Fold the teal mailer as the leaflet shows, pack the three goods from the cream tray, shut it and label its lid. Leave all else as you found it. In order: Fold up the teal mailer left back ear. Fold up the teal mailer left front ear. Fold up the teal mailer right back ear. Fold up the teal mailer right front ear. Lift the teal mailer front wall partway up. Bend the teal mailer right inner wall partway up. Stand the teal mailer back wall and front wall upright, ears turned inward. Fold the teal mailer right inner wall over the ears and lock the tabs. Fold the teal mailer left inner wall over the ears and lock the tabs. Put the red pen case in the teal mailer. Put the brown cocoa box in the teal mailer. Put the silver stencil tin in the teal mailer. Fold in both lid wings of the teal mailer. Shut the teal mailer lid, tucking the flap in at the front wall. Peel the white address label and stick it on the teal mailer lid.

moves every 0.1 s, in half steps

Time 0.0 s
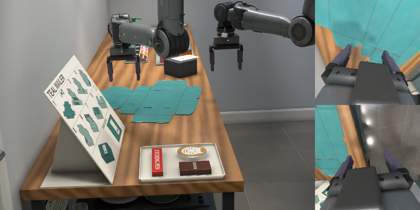C518 R564621708500600500600500500094e620573637 L467627707500600500600500500094e511576631

hold
R500496500 L500496500
R500484500e500484500 L500484500e500484500
R500470500e500468500 L500470500e498468499
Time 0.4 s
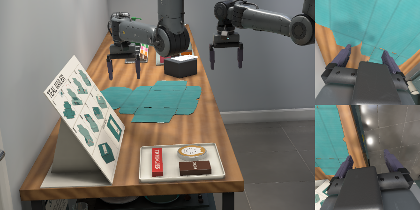C518 R564619708500600500600500500094e620572637 L467624707500600500600500500094e511575631

R499458502e500458500 L499458502e500458500
R500448500e498458499 L500448500e503458504
R500448500e498458499 L500448500e505458504
R500458500e500460500 L500458500e502460501
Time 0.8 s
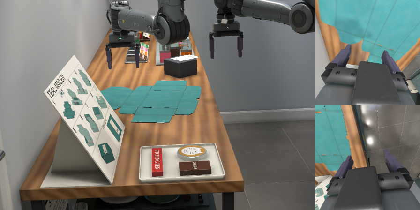C518 R564608708500600500600500500094e620563637 L467614707500600500600500500094e512565631

R500464500e500460500 L500462500e498460499
R500460500e500460500 L500460500e500460500
R500460500e500460500 L500462500e500460500
R500462500e500460500 L500462500e500460500
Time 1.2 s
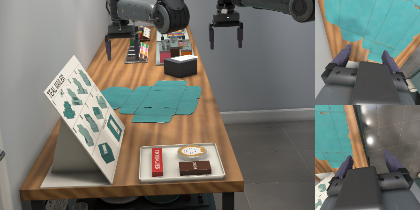C518 R564599708500600500600500500094e620554637 L467605707500600500600500500094e512557631

R500462500e500460500 L500462500e498460499
R500464500e502460501 L500464500e498460499
R500474500e503462499 L500474500e495462496
hold
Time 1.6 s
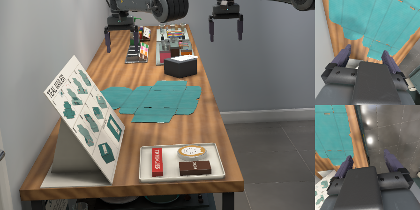C518 R564593708500600500600500500094e620546637 L467598707500600500600500500094e511548631

hold
hold
hold
hold
hold
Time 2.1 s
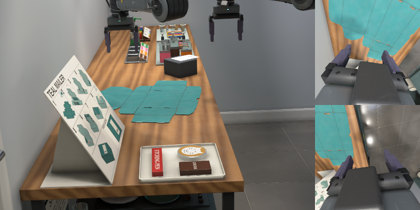C518 R564593708500600500600500500094e620545637 L467599707500600500600500500094e511547631

L500498500501500503500
L498498504502498505500
L498498508504496511500
L502496510506496516500
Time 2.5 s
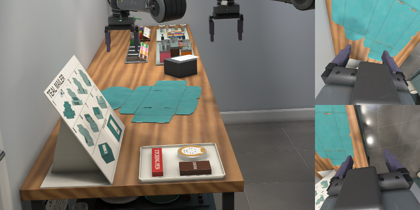C518 R564593708500600500600500500094e620545637 L467598708495600501600505502094e509548628

L511498510507496517500
L523504507510496516500e457496459
L542514500513498515500e449494453
L562524488513502511500e445490444
